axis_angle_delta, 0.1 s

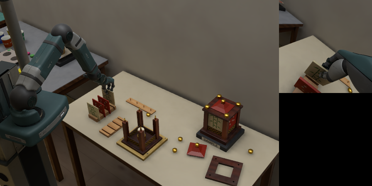R 114 579 127, -12 4 -99, 29 96 0, 2, tips 15 36 125, 24 53 126, 6 54 126. Base. Camera 1083 -879 1361, -37 72 -59, 91 42 -7

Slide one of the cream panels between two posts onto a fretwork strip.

position: -0.1 0.0 1.2; rotation: -0.86 0.40 0.31 0.2; gripper: 0.0; thumb: 0.1 0.7 -0.2; index: -0.1 -0.4 -0.1; middle: 0.0 -0.3 -0.1
base: 0.0 0.0 0.0
